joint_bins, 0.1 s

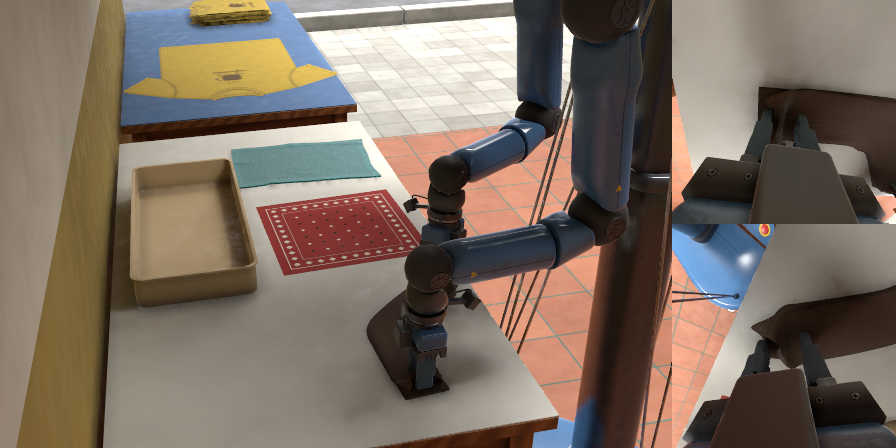R joints -46 -17 109 1 -86 -98, 268 -18 23, 6 8 -99, 58 81 10, 42. L joints 22 -14 107 6 -94 -8, 333 296 24, 2 -10 -100, 24 -97 10, 31. Torso joints 765. Base. Camera 456 1415 909, 1 -88 -47, -100 0 -2

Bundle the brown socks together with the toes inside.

128 128 128 128 128 128 155 128 128 128 128 128 128 151 128 128 128 128
